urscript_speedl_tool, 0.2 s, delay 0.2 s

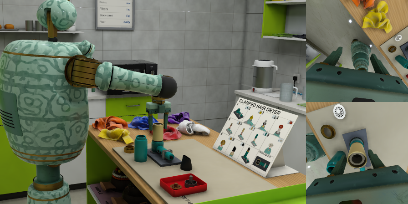R 37 498 1793, 1 100 -1, 92 -1 40, 65. L -342 360 2016, -1 100 -1, 85 0 -53, 86. Base. Camera 647, 1 21 98, 100 -3 0

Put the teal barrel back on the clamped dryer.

speedl(in_tool([-0.047, -0.096, -0.101, 0.02, 0.00, 0.00]), a=5) # right
rq_move(90) # right
speedl(in_tool([0.000, 0.000, 0.000, 0.00, 0.00, 0.00]), a=5) # left
rq_move(57) # left
set_base([0.000, 0.000, 0.00])
